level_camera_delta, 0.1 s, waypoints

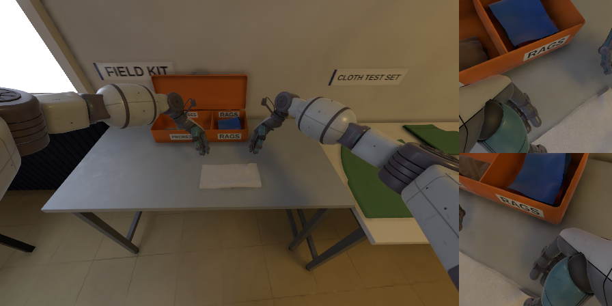R 123 552 576, -35 66 -67, -20 64 74, 31, tips 21 33 153, 30 84 154, 6 84 155. L -126 554 566, 33 64 -70, -25 -65 -72, 30, tips 21 -33 153, 30 -84 154, 6 -84 155. Base. Head 0 45. Camera 1448, 0 71 71, 100 0 0

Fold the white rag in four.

R497498487507499493503t500498500i500500500m500501500 L503499483510519500503t501502500i500499500m500499500 B500500500 E501497
